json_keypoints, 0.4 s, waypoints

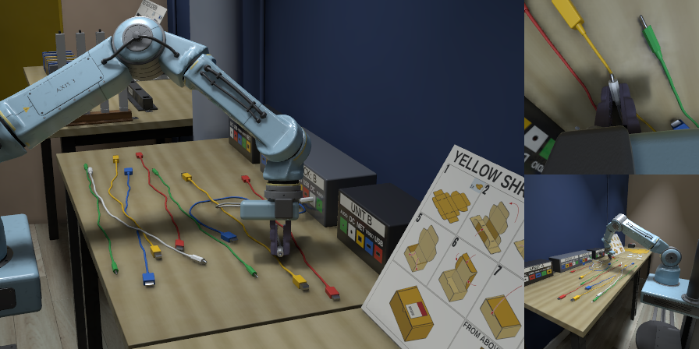R 608 -235 27, -9 -25 -96, -94 34 0, 10. Base. Camera 127 -1444 608, 32 89 -32, 94 -34 0
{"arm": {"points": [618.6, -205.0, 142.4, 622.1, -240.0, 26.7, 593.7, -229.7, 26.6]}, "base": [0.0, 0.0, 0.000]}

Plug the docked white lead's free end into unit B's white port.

{"arm": {"points": [619.8, -202.6, 188.2, 624.0, -235.1, 72.3, 604.4, -231.5, 72.3]}, "base": [0.0, -0.3, 0.000]}
